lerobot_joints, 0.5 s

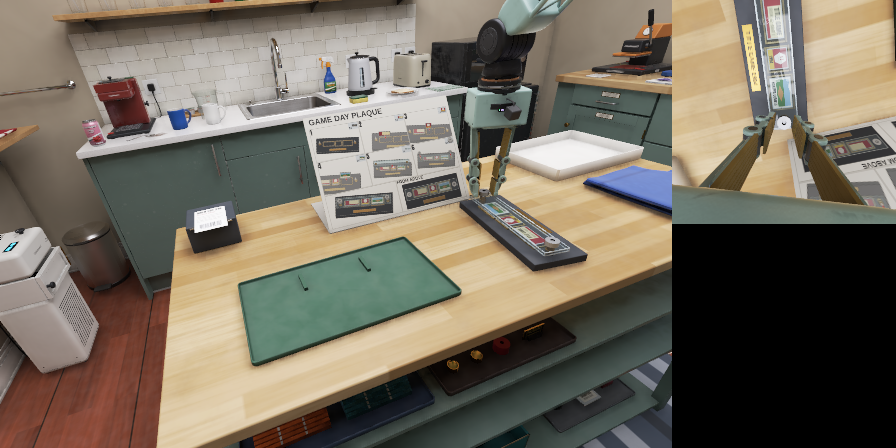R joints 0 60 73 0 47 -157, 987 -5 68, 0 0 -100, 39 92 0, 35. Torso joints 225. Camera 331 615 464, 83 -26 -50, -34 -94 -9
{"j1.pos": 0.3, "j2.pos": 60.1, "j3.pos": 73.4, "j4.pos": -0.1, "j5.pos": 46.5, "j6.pos": -157.4, "grip.pos": 20, "t1.pos": 224.8}

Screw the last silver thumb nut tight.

{"j1.pos": 0.3, "j2.pos": 60.1, "j3.pos": 73.4, "j4.pos": 0.0, "j5.pos": 46.5, "j6.pos": -121.0, "grip.pos": 9, "t1.pos": 224.8}
